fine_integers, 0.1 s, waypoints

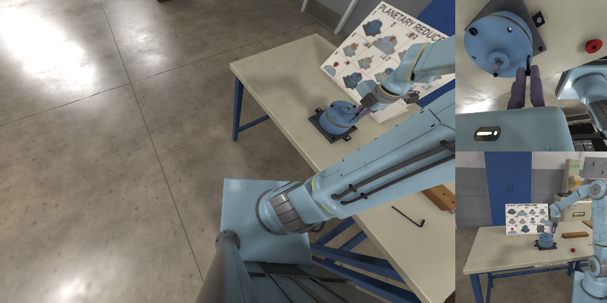R 381 -261 997, 0 0 -100, -97 -22 0, 9. Camera 1 188 1428, 43 3 -90, 6 -100 0
38090,-26121,99723,-24578,19556,-35,855

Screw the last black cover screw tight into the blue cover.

38110,-26130,98337,-24564,19572,-40,0
